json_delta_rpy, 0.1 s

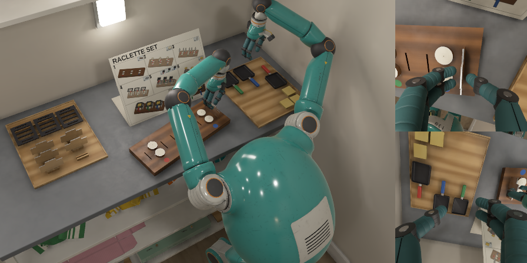R 468 -333 254, 1 0 -100, -14 99 0, 46, tips 0 -32 145, 12 31 146, -12 31 147. L 462 -123 86, -1 11 -99, 5 -99 -11, 15, tips 0 17 145, 12 -16 147, -12 -16 146. Base. Camera -459 797 1431, 48 -44 -76, -64 -77 4

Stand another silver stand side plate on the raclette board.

{"left": {"position": {"x": -1.2, "y": 13.2, "z": 11.3}, "rotation": {"roll": -0.3, "pitch": 0.4, "yaw": 2.0}}}
